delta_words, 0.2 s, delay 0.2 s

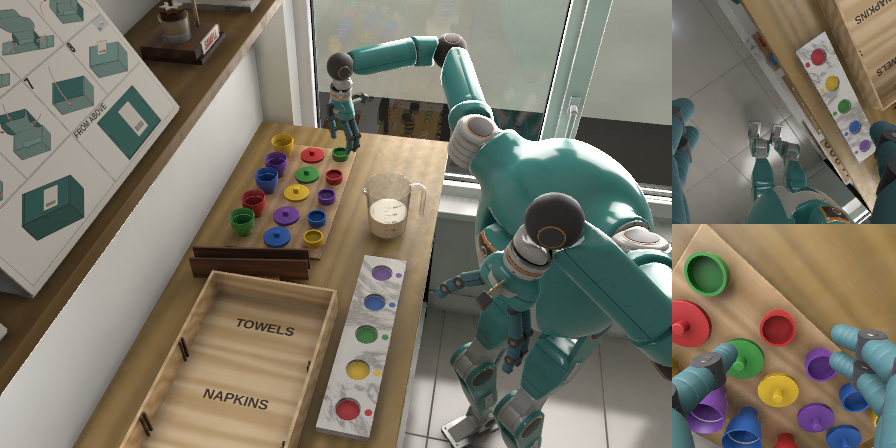R -13 1023 1470, 0 100 0, 55 0 -84, 70, tips 0 -44 146, 12 43 147, -12 43 147. L 192 759 596, -28 96 6, -63 -23 74, 126, tips 0 75 145, 12 -74 147, -12 -74 147. Base. Camera 1170, -2 67 74, 100 3 0

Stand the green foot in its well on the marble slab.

R left 9 down 44 away 87 tipaway 1 open 1t500499500i500500500m500500500 L right 0 B500500500
